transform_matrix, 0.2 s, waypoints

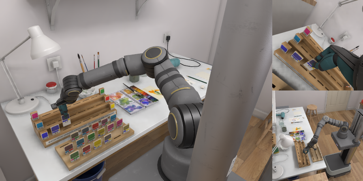R 597 124 103, -1 0 -100, 100 0 -1, 0, tips 12 33 104, 17 44 106, 3 45 106. Base. Camera -129 366 634, 64 -59 -49, -67 -75 2
matrix: 0.004 1.000 -0.011 0.597 1.000 -0.004 0.001 0.124 0.001 -0.011 -1.000 0.103; gripper: 0.000; thumb: 0.012 0.033 0.104; index: 0.017 0.044 0.106; middle: 0.003 0.045 0.106
base: 0.000 0.000 0.000

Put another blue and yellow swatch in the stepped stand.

matrix: 0.012 1.000 0.006 0.602 1.000 -0.012 0.002 0.126 0.002 0.006 -1.000 0.098; thumb: 0.015 0.044 0.101; index: 0.017 0.036 0.103; middle: 0.004 0.041 0.104
base: 0.000 0.000 -0.001
